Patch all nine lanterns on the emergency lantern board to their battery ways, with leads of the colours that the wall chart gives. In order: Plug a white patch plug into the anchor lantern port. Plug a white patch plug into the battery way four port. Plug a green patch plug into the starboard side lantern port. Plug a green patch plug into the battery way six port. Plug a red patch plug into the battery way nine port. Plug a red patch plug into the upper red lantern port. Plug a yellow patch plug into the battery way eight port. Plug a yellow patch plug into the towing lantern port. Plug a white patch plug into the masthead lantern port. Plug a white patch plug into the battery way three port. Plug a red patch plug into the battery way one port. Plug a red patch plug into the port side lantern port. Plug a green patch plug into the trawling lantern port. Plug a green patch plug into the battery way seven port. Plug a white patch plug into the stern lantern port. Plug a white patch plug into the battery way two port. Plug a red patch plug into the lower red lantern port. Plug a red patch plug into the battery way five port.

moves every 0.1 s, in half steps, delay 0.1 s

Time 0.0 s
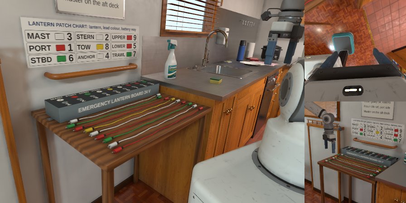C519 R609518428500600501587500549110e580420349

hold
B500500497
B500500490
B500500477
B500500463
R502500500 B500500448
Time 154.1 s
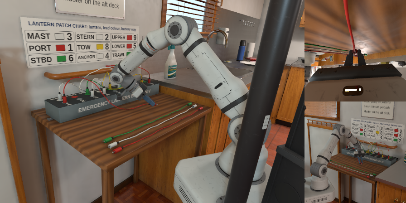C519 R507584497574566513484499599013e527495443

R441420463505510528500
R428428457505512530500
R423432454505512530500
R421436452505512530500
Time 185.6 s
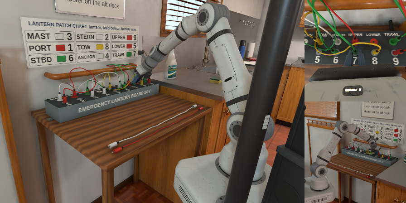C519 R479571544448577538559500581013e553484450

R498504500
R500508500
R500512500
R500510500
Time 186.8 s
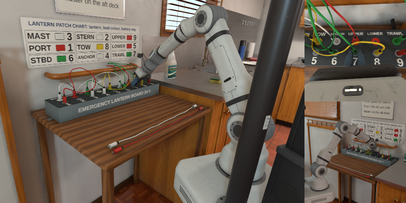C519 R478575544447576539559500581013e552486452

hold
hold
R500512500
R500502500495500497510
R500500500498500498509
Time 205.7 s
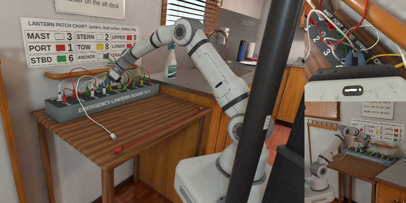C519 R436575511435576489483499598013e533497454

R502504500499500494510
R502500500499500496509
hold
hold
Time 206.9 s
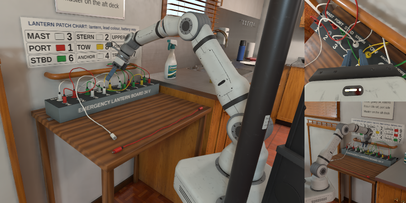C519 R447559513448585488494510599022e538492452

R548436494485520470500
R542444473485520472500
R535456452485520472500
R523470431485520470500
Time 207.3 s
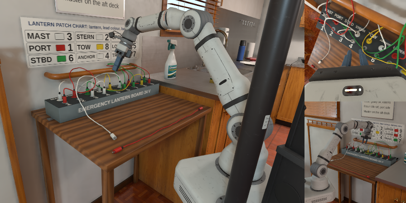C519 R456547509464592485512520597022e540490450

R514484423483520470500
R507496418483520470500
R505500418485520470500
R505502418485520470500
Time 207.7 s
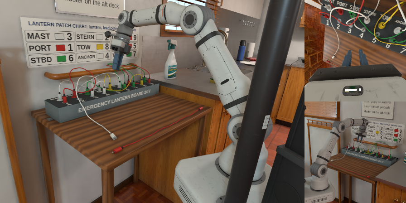C519 R459544491484596478534526590022e538487442

R505506418483518472500
R505512420483518472500
R505516420483520470500
R503524422485520470500
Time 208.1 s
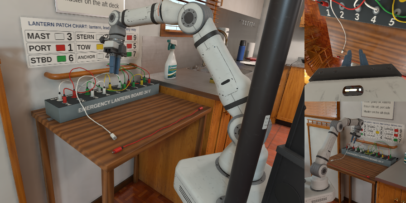C519 R460546474500595468552528581022e535486438

R504532426485520472500
R504536426483520472500
R504540428483520470500
R503542431485520472500
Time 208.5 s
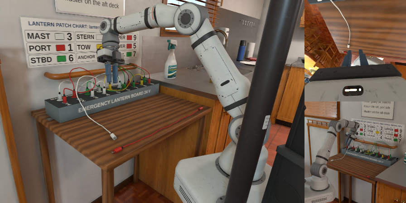C519 R461554459514589456568523569022e531488435

R505542430485520472500
R505542432483520472500
R503546435483520472500
R504552440485520472500
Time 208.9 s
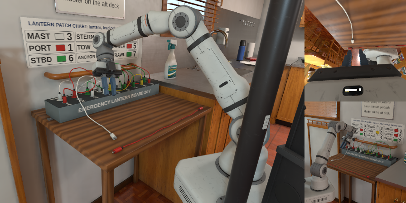C519 R462562446523581446580516558022e527490434

R507556444485520472500
R505562455483518472500
R506566465486518474500
R506566475491512481500
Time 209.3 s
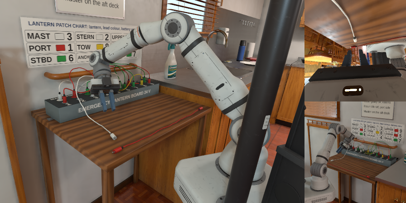C519 R463574435530569434589504545022e521495434

R507556481494506491500
R502534489
hold
R500500500
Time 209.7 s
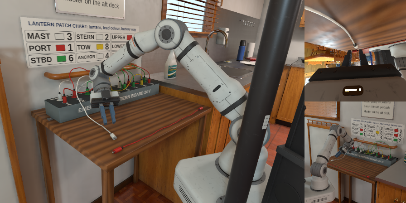C519 R464584432531564430591500541022e517500436

hold
R502500498
R506502487500496500500
R510504476500490500500
R515508469500486500500
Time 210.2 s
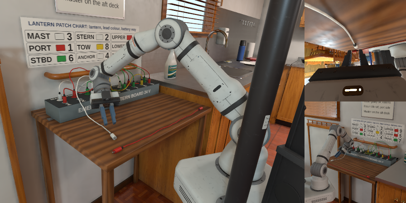C519 R464585430532564430591500542022e517499435

R517512467500484500500
R516518471502488500500
R512522476502492500500
R510524484
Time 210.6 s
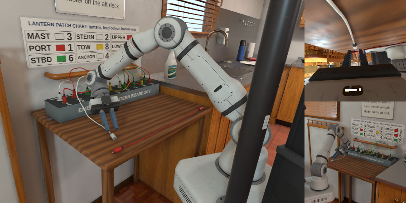C519 R468588423539565435586500551022e516498431

R506524489500498500500
R505522493
R502516498
R502508500
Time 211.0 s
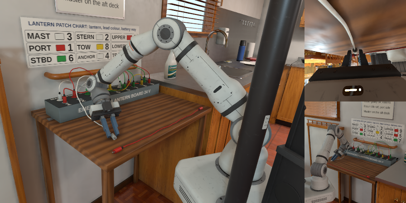C519 R469593422540565435585500552022e515499431

R500502500
R500502500500500500484
hold
hold
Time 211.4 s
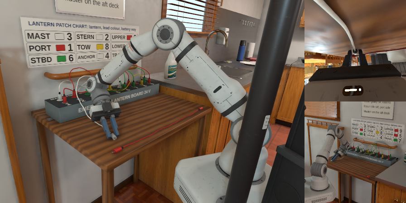C519 R469593422540565435585500552016e514500431

hold
R502502500
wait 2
R500480502
R501454504502500502500
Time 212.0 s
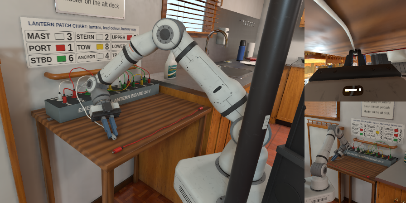C519 R469593422540564435585500552013e515499431

R496428511511500506500
R491414520520500513500
R485408533527500516500
R481408544531500517500
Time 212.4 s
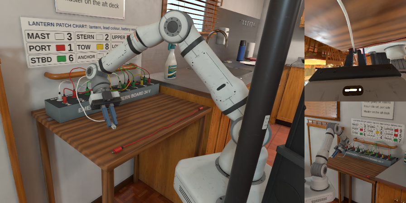C519 R468580424536571440586500552013e521492428

R475410555531500517500
R471412559532500519500
R470416564532502519500
R470416564533502519500
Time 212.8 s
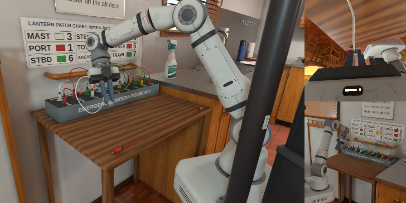C519 R463561435526587458586500552013e530485424

R470416566533500519500
R470414564533500519500
R468414566533502519500
R468414566533502519500
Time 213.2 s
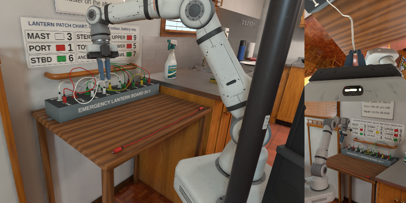C519 R456540450511598482586499550013e534482423

R466414566533500519500
R460416563533500519500
R442430556533500519500
R422450545534500521500
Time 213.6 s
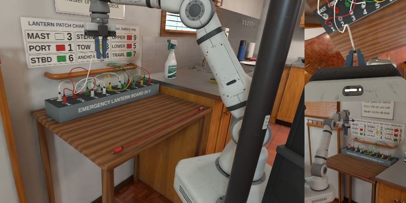C519 R449524462499600503587499550013e533482424

R403482528534500521500
R395512513533502519500
R408548505533502519500
R432576505533500519500
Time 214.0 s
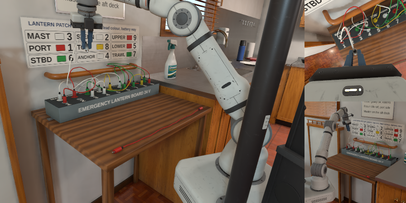C519 R428520469485594530588499548013e522490422

R469592509532500521500
R493600509532500519500
R510606509527498518500
R513608506523498515500
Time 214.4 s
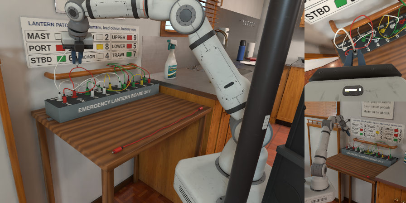C519 R422539472473582551588499547013e528484417

R511608504513500508500
R507600503
R504582501
R504560501
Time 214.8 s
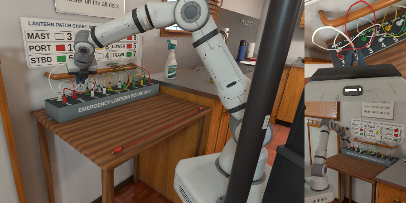C519 R424558473469576557588500548013e528484416

R502534500
hold
hold
R502498500
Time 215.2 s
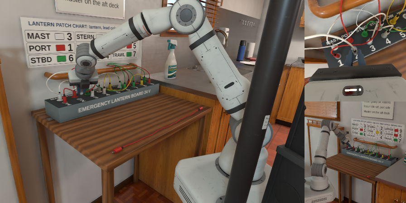C519 R424567473469576557588500548013e525486417

hold
R500504500
R498508502
R498512502
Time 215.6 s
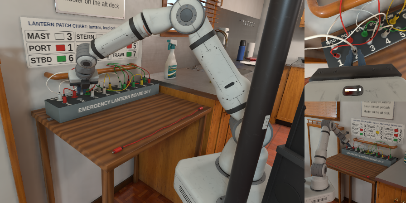C519 R424567473469576557588500548013e525486417

R498512502
R498512502
R497510505
R495506505
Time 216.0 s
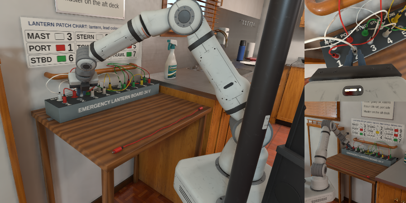C519 R424570474469576557588500548013e524487418

R493502507498500500500
R491502508
R491502510
R493504507
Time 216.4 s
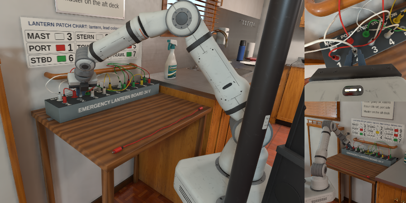C519 R422570475469577556588500548013e523488419

R493502507
R491500508
R491500508
hold
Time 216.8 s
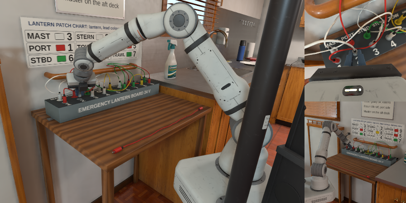C519 R421571477469577556588500548013e521490420

R498502502
R500504500
R500510500
R500512500
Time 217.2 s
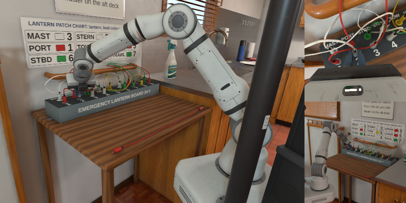C519 R420572477469577556588500548013e521490420

R500512500
R502514500
R502516500500500498500
R502520500
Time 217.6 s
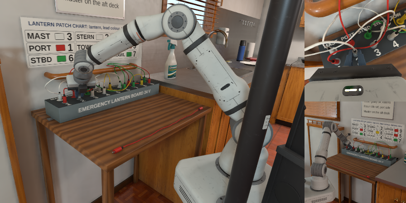C519 R420573477468576557588501548013e520491420

R502524500
R502526500
R502530500
hold
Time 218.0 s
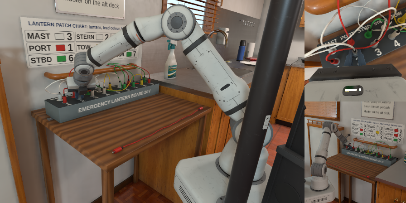C519 R420574477468575558588501548013e520491420

hold
hold
hold
hold
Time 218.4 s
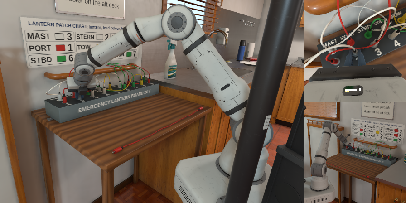C519 R420574477468575558588501548013e520491420

hold
hold
hold
hold
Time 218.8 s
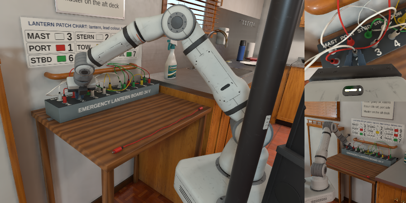C519 R420574477468575558588501548013e520491420

hold
hold
hold
hold
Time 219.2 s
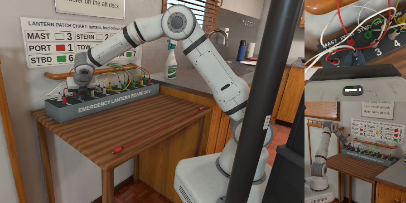C519 R420574477468575558588501548013e520491420

hold
hold
hold
hold
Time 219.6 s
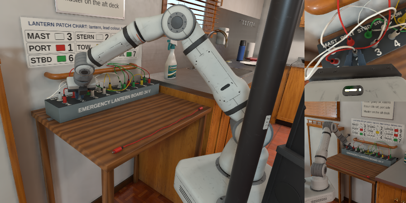C519 R420574477468575558588501548013e520491420

hold
hold
hold
hold
